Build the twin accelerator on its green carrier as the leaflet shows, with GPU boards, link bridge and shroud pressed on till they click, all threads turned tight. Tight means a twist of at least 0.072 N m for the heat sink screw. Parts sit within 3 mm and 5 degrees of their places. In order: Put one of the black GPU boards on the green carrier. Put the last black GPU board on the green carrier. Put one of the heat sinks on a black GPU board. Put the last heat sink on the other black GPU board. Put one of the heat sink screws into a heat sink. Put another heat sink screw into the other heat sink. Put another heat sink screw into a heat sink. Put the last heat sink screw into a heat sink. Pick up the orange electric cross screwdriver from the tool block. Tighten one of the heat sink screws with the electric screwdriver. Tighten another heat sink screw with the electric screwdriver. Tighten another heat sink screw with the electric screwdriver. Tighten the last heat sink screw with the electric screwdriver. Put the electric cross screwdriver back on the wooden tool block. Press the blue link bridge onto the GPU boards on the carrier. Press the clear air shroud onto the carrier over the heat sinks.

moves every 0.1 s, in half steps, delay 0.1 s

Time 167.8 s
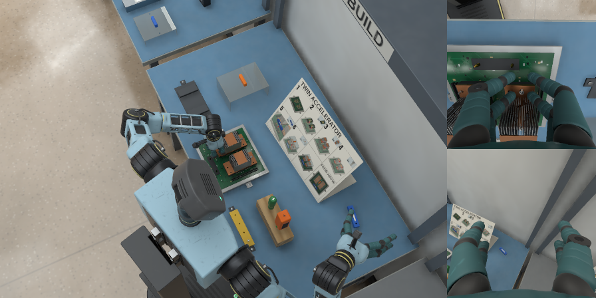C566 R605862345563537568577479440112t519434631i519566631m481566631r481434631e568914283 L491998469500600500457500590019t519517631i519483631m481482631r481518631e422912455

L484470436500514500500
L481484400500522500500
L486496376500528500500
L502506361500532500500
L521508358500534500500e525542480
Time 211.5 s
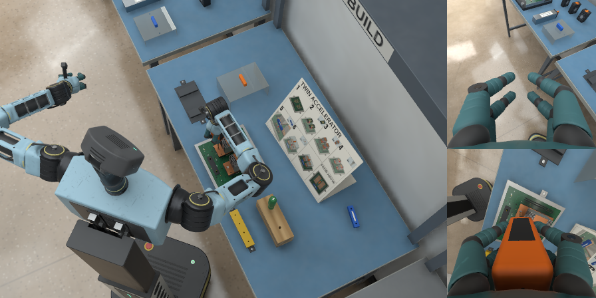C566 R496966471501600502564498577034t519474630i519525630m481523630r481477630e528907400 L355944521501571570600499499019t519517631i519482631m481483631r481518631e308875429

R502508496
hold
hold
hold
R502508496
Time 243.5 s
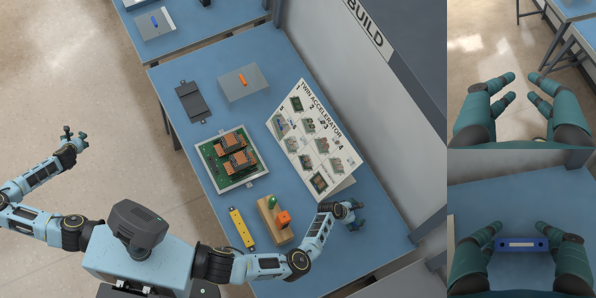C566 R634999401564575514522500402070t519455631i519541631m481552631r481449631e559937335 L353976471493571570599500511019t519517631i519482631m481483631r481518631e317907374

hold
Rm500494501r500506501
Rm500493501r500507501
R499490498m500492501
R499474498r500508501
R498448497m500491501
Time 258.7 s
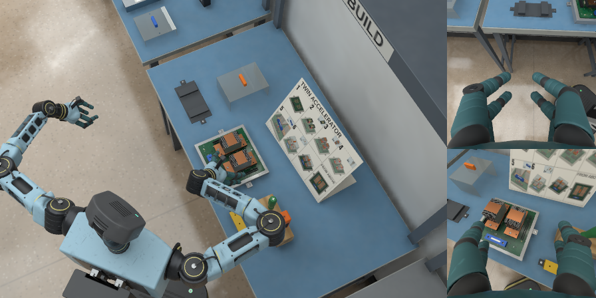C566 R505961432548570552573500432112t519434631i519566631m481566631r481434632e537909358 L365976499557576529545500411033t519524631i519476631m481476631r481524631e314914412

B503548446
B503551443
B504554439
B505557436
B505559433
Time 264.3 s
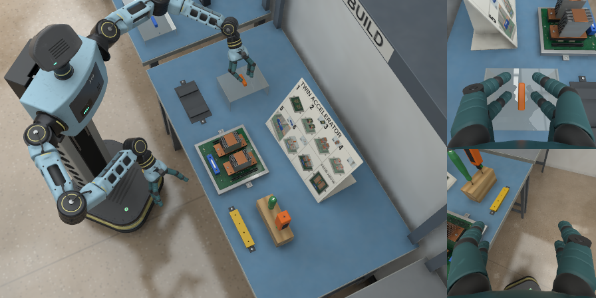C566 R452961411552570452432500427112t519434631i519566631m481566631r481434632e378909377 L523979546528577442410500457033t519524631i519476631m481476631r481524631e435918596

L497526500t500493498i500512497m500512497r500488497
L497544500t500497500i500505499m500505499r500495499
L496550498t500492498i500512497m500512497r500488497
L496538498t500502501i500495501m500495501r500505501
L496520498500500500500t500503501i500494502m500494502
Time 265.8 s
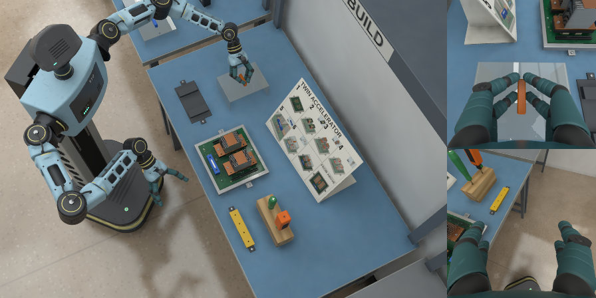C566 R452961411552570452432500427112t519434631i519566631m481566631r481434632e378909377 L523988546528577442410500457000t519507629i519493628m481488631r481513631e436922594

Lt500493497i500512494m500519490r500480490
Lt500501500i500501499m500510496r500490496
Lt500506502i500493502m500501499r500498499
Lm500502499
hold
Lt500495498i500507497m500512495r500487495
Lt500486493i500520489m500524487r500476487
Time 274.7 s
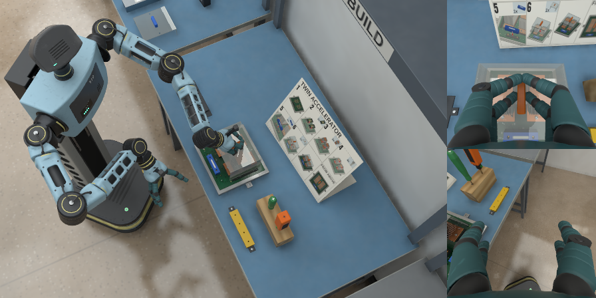C566 R452961410552571452432500427112t519434631i519566631m481566631r481434632e377909377 L516977467558577527543500410000t519506626i519496624m481488630r481512630e451923520

Lt500489493i500517489m500532479r500468479
Lt500494497i500509495m500524486r500476486
Lt500500501i500501500m500516493r500484493
Lt500506503i500491504m500506497r500494497
Lt500509503i500487505m500501499r500498499
Lt500507503i500489504m500502499
Lt500492496i500511494m500520490r500479490
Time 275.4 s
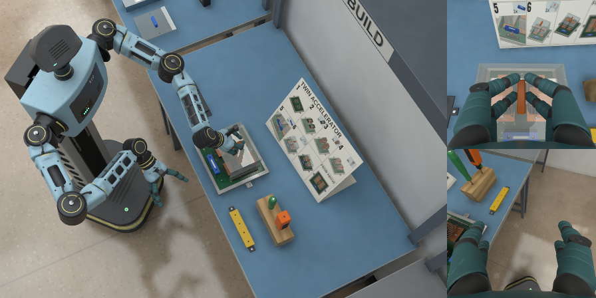C566 R452961410552571452432500427112t519434631i519566631m481566631r481434632e377909377 L516977467558577528543500410012t519515630i519486628m481486630r481513630e451923520

Lt500477487i500531479m500536476r500464476
Lt500472482i500538471m500542467r500458467
Lt500480487i500527478
Lt500486492i500519487m500535476r500465476
Lt500492495i500512493m500528483r500472483
Lt500498499i500504498m500520490r500480490
Lt500504502i500495502m500511495r500489495
Lt500509505i500486506m500502500r500498500
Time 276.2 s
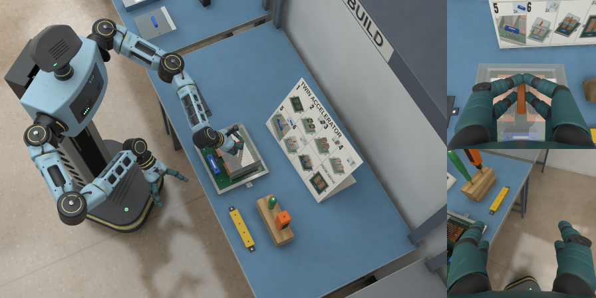C566 R452961410552571452432500427112t519434631i519566631m481566631r481434632e377909377 L516977467558577528543500410000t519508627i519496624m481488630r481512630e451923520

Lr500498499
Lt500498500i500501501m500512495r500488495
Lt500482490i500524486m500530482r500470482
Lt500471480i500539470m500542466r500458466
Lt500478485i500530475m500541467r500459467
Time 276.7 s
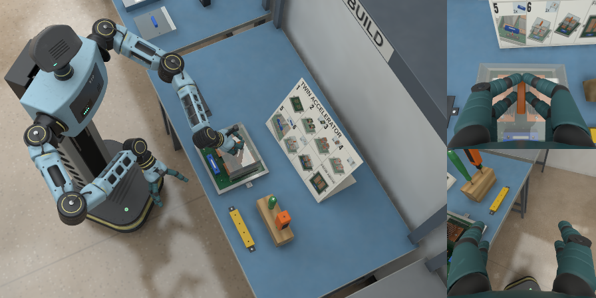C566 R452961410552571452432500427112t519434631i519566631m481566631r481434632e377909377 L516977467558577528543500410000t519506626i519496624m481488630r481512630e451923520

Lt500487492i500520486m500534476r500466476
Lt500493496i500512493m500527484r500473484
L497500503t500499499i500504498m500519490r500481490
L494504502499502498500t500504503i500495503m500510496r500490496
L494508502t500509505i500487506m500502500r500499500
L494512502
L495512504t500493496i500508495m500520490r500480490
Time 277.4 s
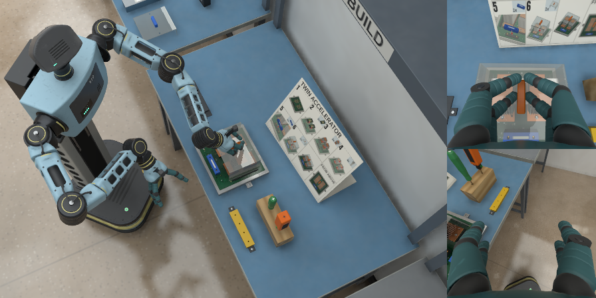C566 R452961410552571452432500427112t519434631i519566631m481566631r481434632e377909377 L515978467559577527542499409007t519513630i519490627m481487631r481513631e451923521

L497512503t500478486i500529480m500535476r500465476
L497512503t500473482i500536472m500541467r500459467
L497514503t500483490i500524482m500538472r500462472
L497514503t500490494i500516490m500531480r500469480
L497516503t500496498i500508496m500523487r500476487
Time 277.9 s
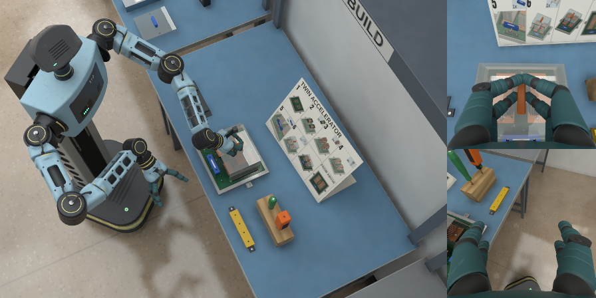C566 R452961410552570452432500427112t519434631i519566631m481566631r481434632e377909377 L515981467559576527542499409000t519506626i519497623m481489630r481512630e450925520

L497520503t500502501i500499501m500515493r500485493
L497524503t500507504i500490505m500505498r500494498
L497528503t500509505i500487506m500501500r500498500
L500528503t500501501i500497502m500509497r500490496
L497526503t500485492i500520488m500527485r500472485
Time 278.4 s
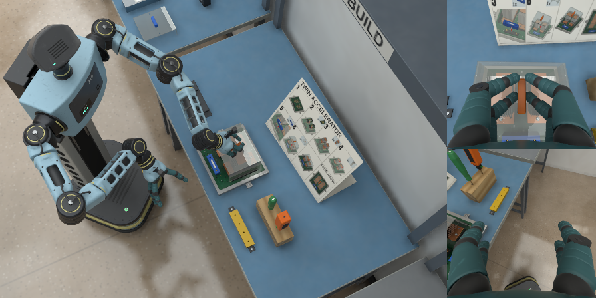C566 R452961410552570452432500427112t519434631i519566631m481566631r481434632e378909377 L515982467559576526542499409011t519514630i519487628m481488629r481513630e450925520

L500500503500500500500t500472482i500537472m500540471r500459470
Lt500476484i500533474m500541468r500458467
Lt500481487i500527478
R498498501 Li500526479r500459468
Lt500482487i500525479
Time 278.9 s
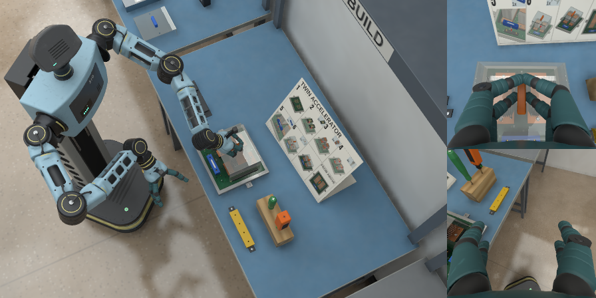C566 R452961410552571452432500427112t519434631i519566631m481566631r481434632e378909377 L515982467559576526542499409000t519506626i519497623m481489629r481512629e450925520

Lt500483487i500524478
Lt500487490i500520483m500536474r500463473
L497500503t500491493i500514488m500532479r500467478
Lt500505501i500496500m500514492r500485492
Lt500521506i500476507m500493500r500506500
Lt500525507i500470509m500486502r500513502
Lt500518505i500476507m500485502r500514502
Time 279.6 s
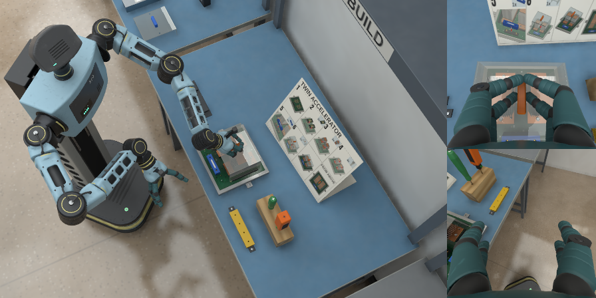C566 R452961410552571452432500427112t519434631i519566631m481566631r481434632e377909377 L515982467559576526542499409005t519513627i519493623m481487629r481513629e450925520

L497500503t500506501i500488503m500485502r500514502
Lt500499500i500498501m500488502r500511501
Lt500498500m500490502
Lt500498500i500502501
Lt500498500i500502500r500500501
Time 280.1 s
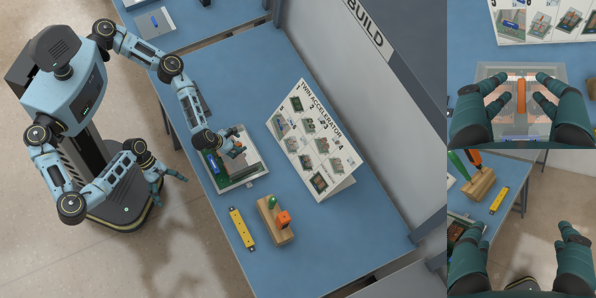C566 R452961410552571452432500427112t519434631i519566631m481566631r481434632e377909377 L515982467559576526542499409042t519529631i519471631m481475631r481530631e450925520

Lt500498500r500496500
Lt500498500i500502500r500495500
L498500504t500508499i500492500m500483500r500505499
L498486501t500517500i500484500m500472499r500517499
L498466501t500515500m500470498
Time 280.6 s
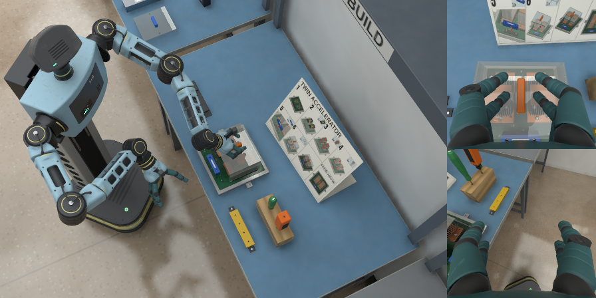C566 R452961410552571452432500427112t519434631i519566631m481566631r481434632e377909377 L515982466559576527542499409046t519531631i519469631m481469631r481530631e450925520

L502438511i500490500m500484499r500510500
L508422530i500496500m500502500
L524422567m500509501
L539432599m500509501
L547446621
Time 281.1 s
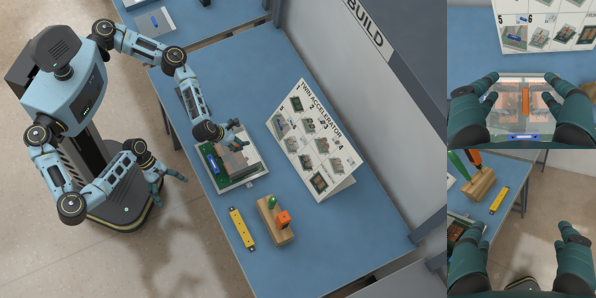C566 R452961410552571452432500427112t519434631i519566631m481566631r481434632e377909377 L518968474559576526542499409070t519543631i519457631m481454631r481543631e455919531

L547458621
L539470599
L526480573
L514488541
hold
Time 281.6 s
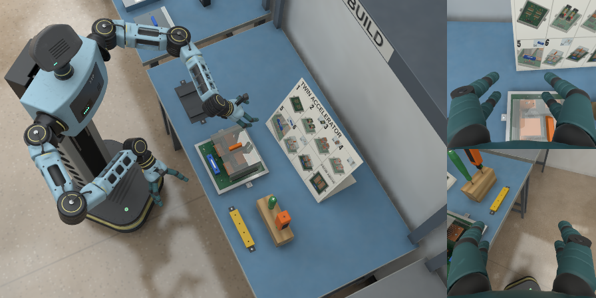C566 R452961410552571452432500427112t519434631i519566631m481566631r481434632e377909377 L526962493559576526542499409070t519543631i519457631m481456631r481543631e457916547

hold
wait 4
L498500504
hold
hold
L497498503
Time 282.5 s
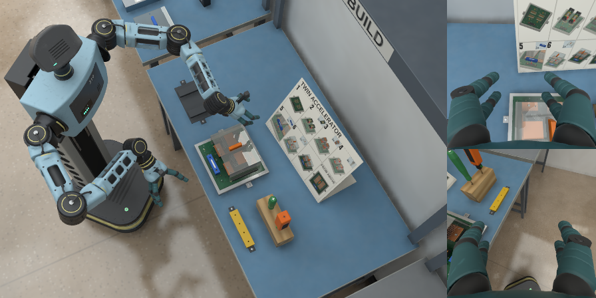C566 R452961410552571452432500427112t519434631i519566631m481566631r481434632e377909377 L526962494559576526542499409070t519543631i519457631m481457631r481543631e457916547

hold
hold
hold
hold
hold
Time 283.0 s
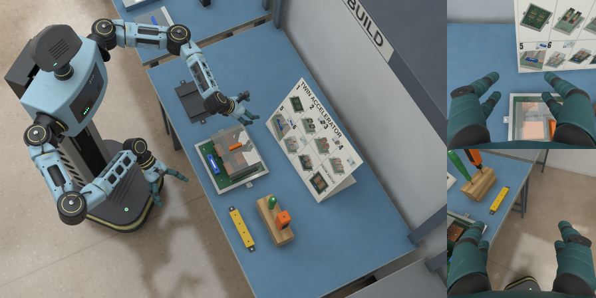C566 R452961410552571452432500427112t519434631i519566631m481566631r481434632e377909377 L526962494559576526542499409070t519543631i519457631m481457631r481543631e457916547

hold
hold
hold
hold
hold
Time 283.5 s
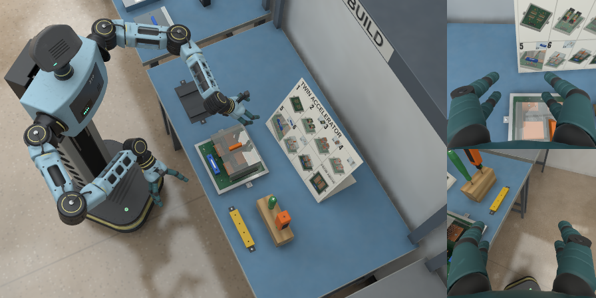C566 R452961410552571452432500427112t519434631i519566631m481566631r481434632e377909377 L526962494559576526542499409070t519543631i519457631m481457631r481543631e457916547

done
